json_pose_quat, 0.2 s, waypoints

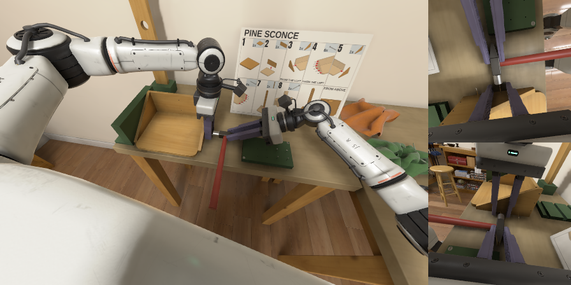R 488 86 18, -14 85 -51, 99 17 0, 20. L 474 165 17, 0 3 -100, -99 -16 0, 34. Base. Head 20 52. Camera 141 25 415, 58 21 -79, 34 -94 0
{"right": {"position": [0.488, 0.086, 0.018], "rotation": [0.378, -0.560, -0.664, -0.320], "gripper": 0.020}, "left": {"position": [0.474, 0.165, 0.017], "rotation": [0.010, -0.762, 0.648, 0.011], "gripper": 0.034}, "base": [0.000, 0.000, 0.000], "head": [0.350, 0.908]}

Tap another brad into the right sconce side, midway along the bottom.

{"right": {"position": [0.486, 0.090, 0.019], "rotation": [0.387, -0.555, -0.664, -0.319], "gripper": 0.000}, "left": {"position": [0.478, 0.144, 0.017], "rotation": [0.011, -0.761, 0.648, 0.013]}, "base": [0.000, 0.000, -0.001], "head": [0.348, 0.908]}
